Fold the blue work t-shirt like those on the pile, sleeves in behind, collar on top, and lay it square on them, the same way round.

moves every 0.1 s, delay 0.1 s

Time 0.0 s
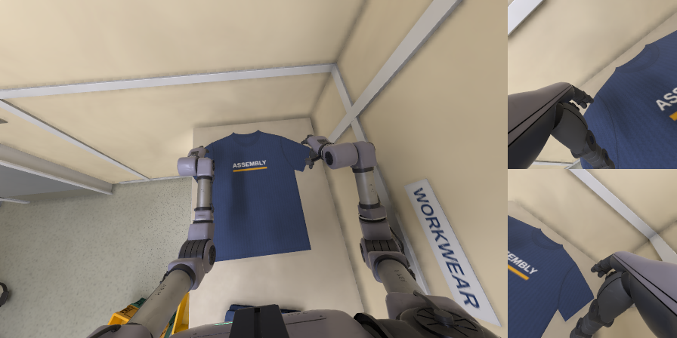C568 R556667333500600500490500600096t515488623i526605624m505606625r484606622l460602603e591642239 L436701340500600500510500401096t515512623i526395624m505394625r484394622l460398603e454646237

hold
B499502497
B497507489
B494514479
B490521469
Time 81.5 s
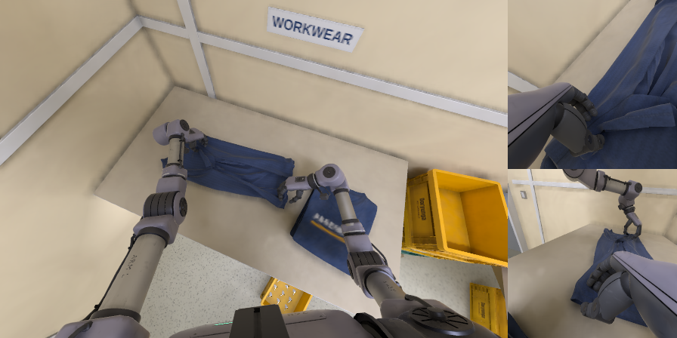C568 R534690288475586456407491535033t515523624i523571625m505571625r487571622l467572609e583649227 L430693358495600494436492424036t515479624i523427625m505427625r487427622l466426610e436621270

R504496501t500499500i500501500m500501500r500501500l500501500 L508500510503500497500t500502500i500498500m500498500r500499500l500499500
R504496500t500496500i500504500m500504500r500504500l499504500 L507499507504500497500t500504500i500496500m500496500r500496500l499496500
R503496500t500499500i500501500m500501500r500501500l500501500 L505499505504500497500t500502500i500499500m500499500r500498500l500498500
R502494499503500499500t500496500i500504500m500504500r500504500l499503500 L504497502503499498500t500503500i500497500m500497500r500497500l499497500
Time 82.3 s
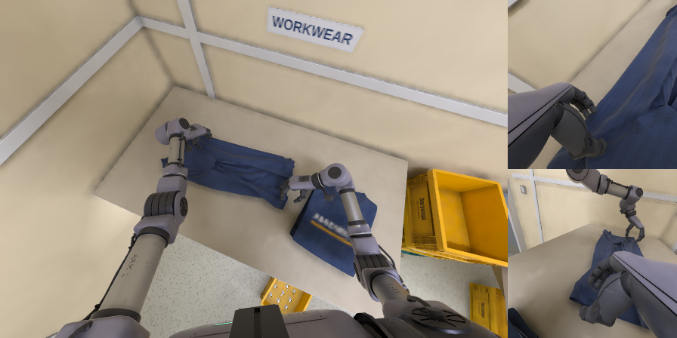C568 R536684289478590463406491534044t515517624i523577626m505577626r487577622l465578610e588647224 L435688362502600503437503422049t515485624i523421625m505421625r486421622l465420610e437625267

R500483499508500498500t500493500i501506500m500506500r499506500l499505500 L501480499501497499500
R499484498508500497500 L500482497500495499500t500502500i500498500m500498500r500498500
R499485497509499496500i500503500 L500482494500494500500l500499500
R498485495510499496500 L498482489499493500500t500502500i500499500m500498500r500498500l500498500
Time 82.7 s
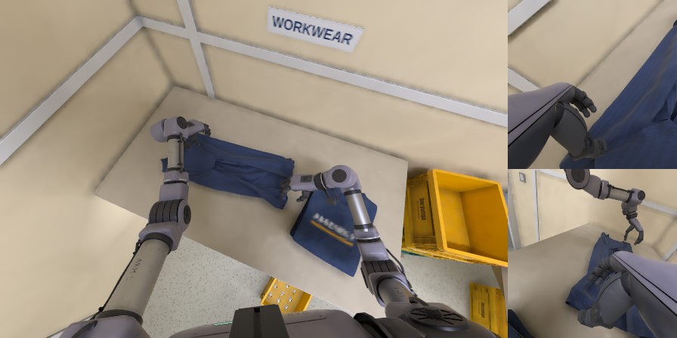C568 R536677288482595475406491532056t514511624i524583626m505583625r486583622l464583610e592646221 L435679361503600504442505418053t515487624i524419625m505419625r486419622l465419610e438630262

R498485494510500496500 L496482485499492500500i500499500
R497484494510500495500 L495481482499492500500t500502500i500498500
R497485494510500496500 L495483481499494500500m500499500r500499500
R498491496506500498500 L496489488499496500500
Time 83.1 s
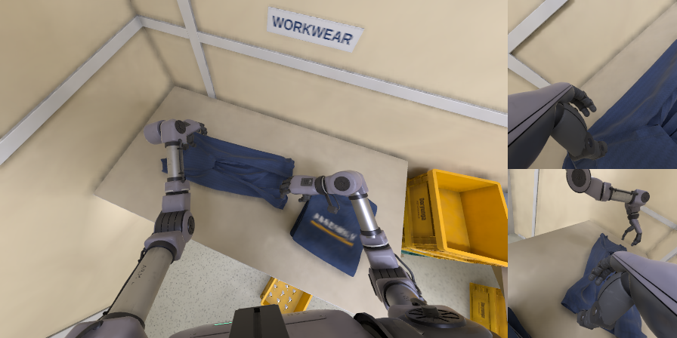C568 R535670286489599490405493531057t514510624i524583626m505583625r486583622l464583610e596644217 L433671354502600504452504412056t515489624i524418625m505418625r486418622l464417610e439636255

hold
hold
hold
hold
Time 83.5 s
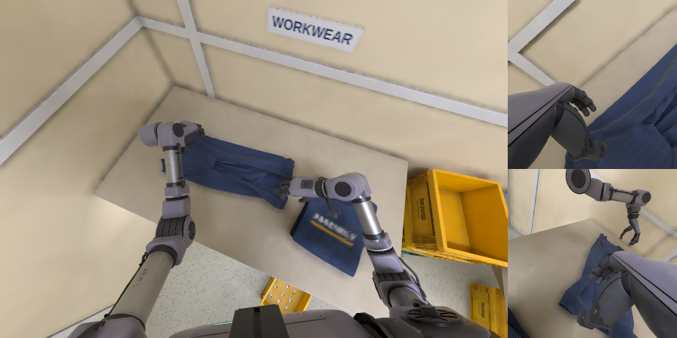C568 R535669286490599494405493531057t514510624i524583626m505583625r486583622l464583610e597644216 L433669352502600503455504411057t514489624i524417625m505417625r486417622l464417610e439637254

hold
B500497498
B497489493
B493478486
B489467479
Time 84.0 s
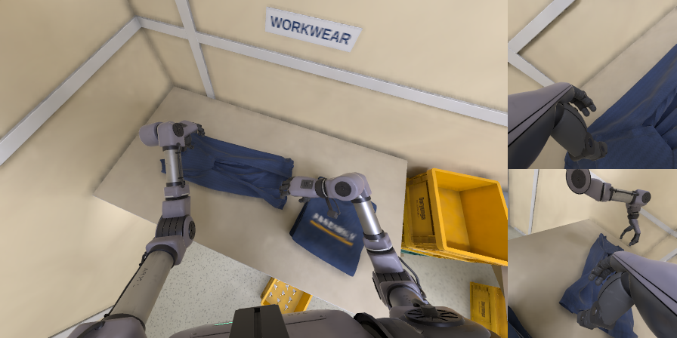C568 R535669286490599494405492530057t514510624i524583626m505583625r486583622l464583610e599644215 L432669352502600503454504411057t514489624i524417625m505417625r486417622l464417610e441637254

B486457473
B484449468
B482443464
R502500500 B480440461
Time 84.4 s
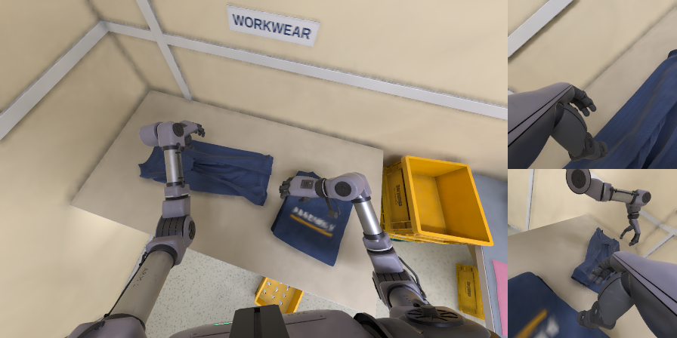C568 R535669286490599494405493530057t514510624i524583626m505583625r486583622l464583610e597644216 L432669352502600503454503411057t514489624i524417625m505417625r486417622l464417610e439637254

B479438460
B479440461
B480443463
B482447466
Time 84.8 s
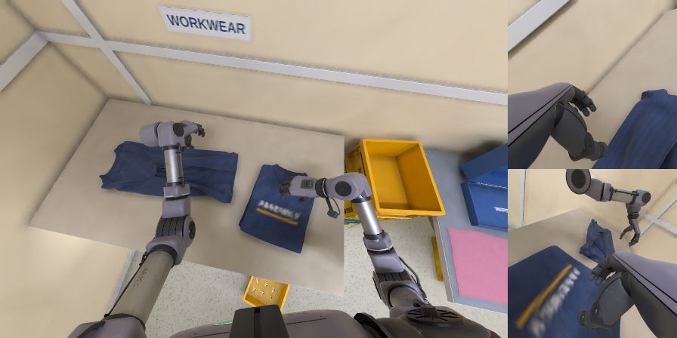C568 R535669286490599494405493530057t514510624i524583626m505583625r486583622l464583610e597644216 L433669352502600503454503411057t514489624i524417625m505417625r486417622l464417610e439637254

B485455470
B489464476
B492475483
B496485491
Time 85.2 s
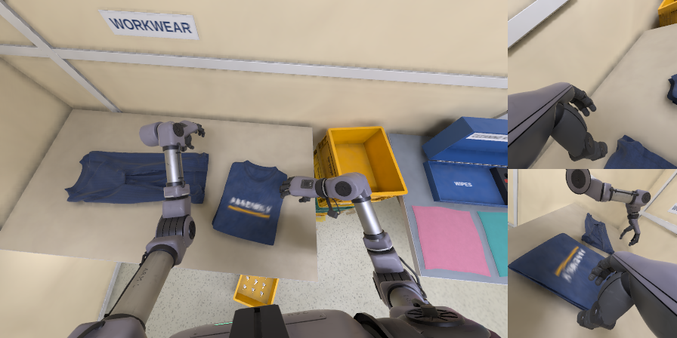C568 R536669286490599494405493530058t514510624i524583626m505583625r486583622l464583610e597644217 L433669352502600503454503411057t514489624i524417625m505417625r486417622l464417610e439637254

hold
hold
hold
hold
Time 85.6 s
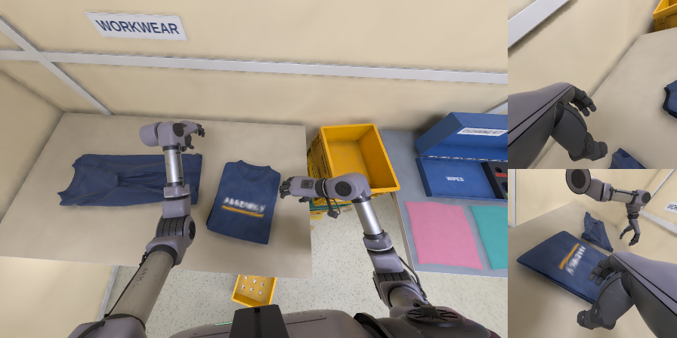C568 R535669286490599494405492530058t514510624i524583626m505583625r486583622l464583610e597644216 L432669352502600503454503411057t514489624i524417625m505417625r486417622l464417610e439637254

hold
hold
hold
L498502487502497500500
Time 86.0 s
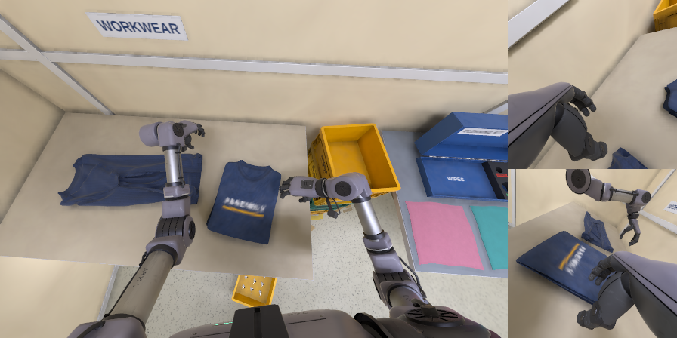C568 R535669286490599494405493530058t514510624i524583626m505583625r486583622l464583610e597644217 L433669352502600503454504411057t514489624i524417625m505417625r486417622l464417610e439637254

L496505474504494499500t501499500i500501500
L495508468504493499500r500501500
L495506469504493499500t500499500m500501500
L495505471504493499500
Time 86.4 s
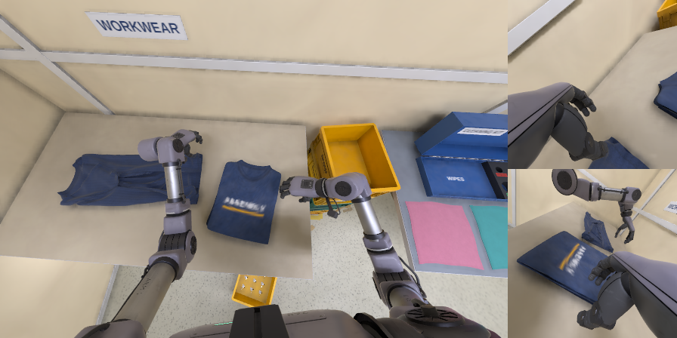C568 R535669286490599493405493530058t514510624i524583626m505583625r486583622l464583610e597644217 L431671342502600509462509408056t515489624i524418625m505417625r486417622l464417610e439644243

L494507470504493499500m500500501l500501500
L494507469505493499500m500501500
L495506470505493499500t500499500
L496506470504493498500
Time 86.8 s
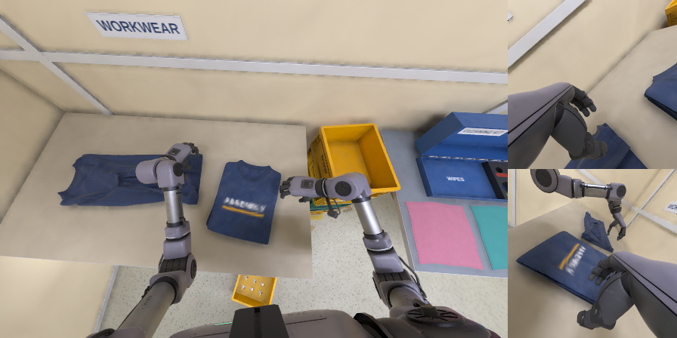C568 R535669286490599493405493530058t514510624i524583626m505583625r486583622l464583610e597644217 L428673329502599516473516405055t515488624i524418625m505418626r486418622l465418610e439651226

L495506471504493498500r500501500
L495506470504493499500i500501500
L495507470504493499500
L495507470504493499500
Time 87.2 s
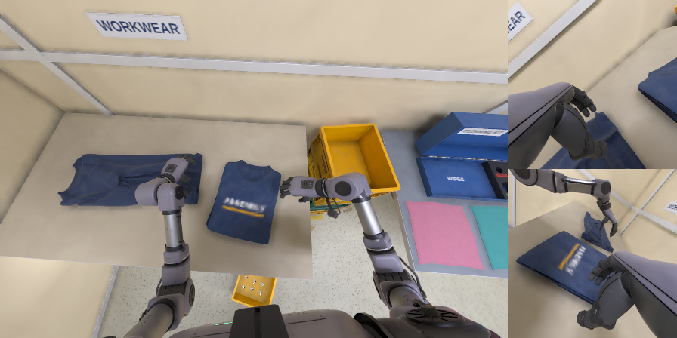C568 R535669286490599493405493530058t514510624i524583626m505583625r486583622l464583610e597644217 L426676316502597523483523404054t515488624i524418625m505419625r486418622l465418610e439654209

L495506470504493499500
L495506470505493499500m500501500l500501500
L496507470505493499500m500501500r500501500
L495507470504493499500t500499500i500501500
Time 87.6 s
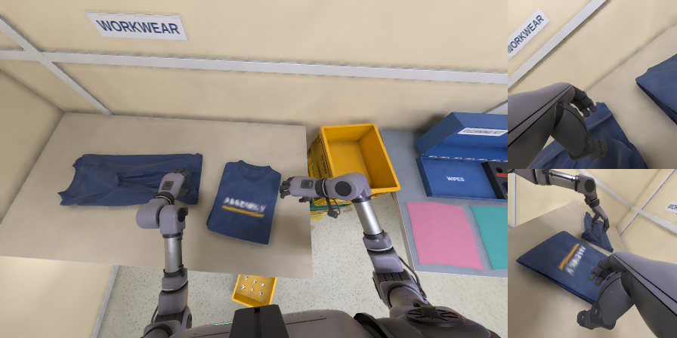C568 R535669286490599493405493530058t514510624i524583626m505583625r486583622l464583610e597644217 L424679301501595531495531405054t515488624i524419625m505419625r486419622l465419610e439653186

L496506473504494499500
L497504483
L499501494501499500500
hold
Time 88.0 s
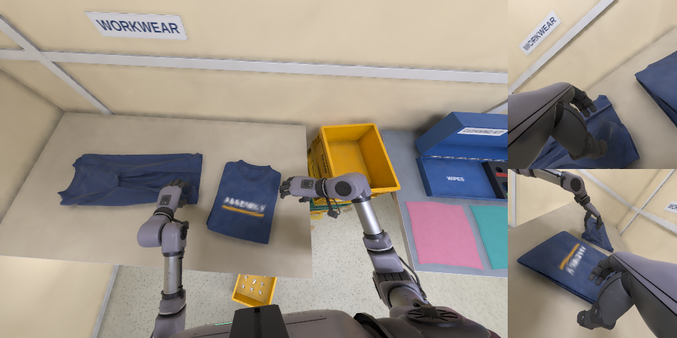C568 R535669286490599493405493530058t514510624i524583626m505583625r486583622l464583610e597644217 L422680294500594534501534406052t515487624i524420625m505419625r486419622l465419610e439650177

hold
L502509499502500500500
L503518499504500500500
L504520498505500500500
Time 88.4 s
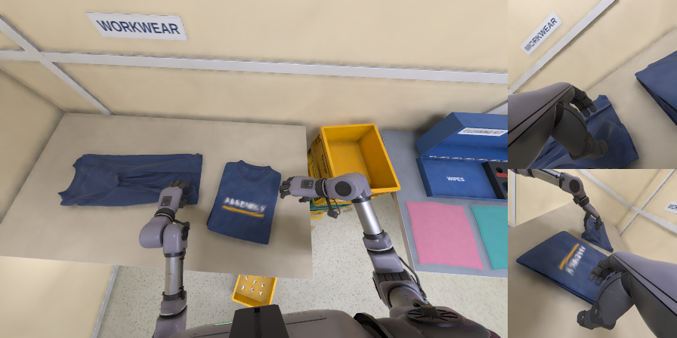C568 R535669286490599494405493530058t514510624i524583626m505583625r486583622l464583610e597644216 L423683294500593537501537407052t515487624i524420625m505419625r486419622l465419610e440650176

L503518498505500501500
L502515498506500500500
L501514499505500500500
L500512499503500500500
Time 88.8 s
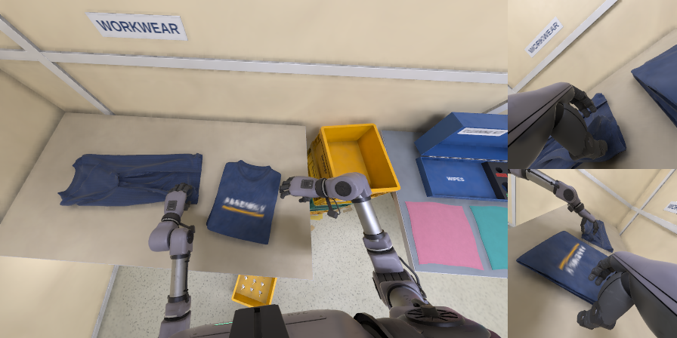C568 R535669286490599494405493530058t514510624i524583626m505583625r486583622l464583610e597644217 L424691293500590544501544410052t515487624i524420625m505419625r486419622l465419610e443649173

L500510500
L500508500
L500508500
L500506500
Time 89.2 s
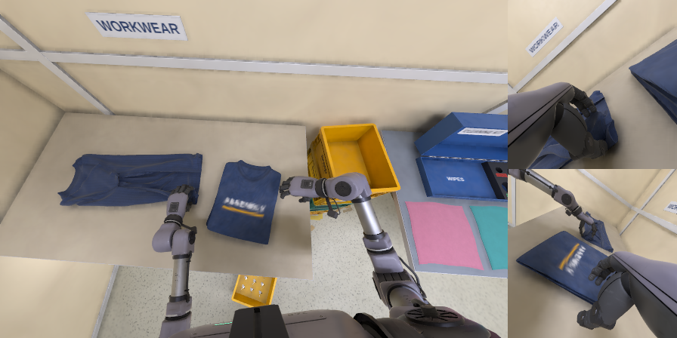C568 R535669286490599494405493530058t514510624i524583626m505583625r486583622l464583610e597644216 L424695293500589546501546411052t515486624i524420625m505419625r486419622l465419610e443649173

L500504500
L500504500
L500504499
L500503498t500502501
L500503496
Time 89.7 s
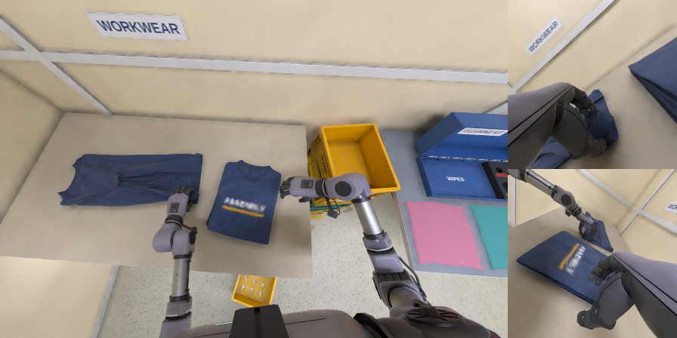C568 R535669286490599494405493530058t514510624i524583626m505583625r486583622l464583610e597644216 L424695293500589545501545411049t515484624i524420625m505419625r486419622l465419610e443649172

L500503493t499504501
L501503490t499506500
L501502488t499508500
L500502486t499510500
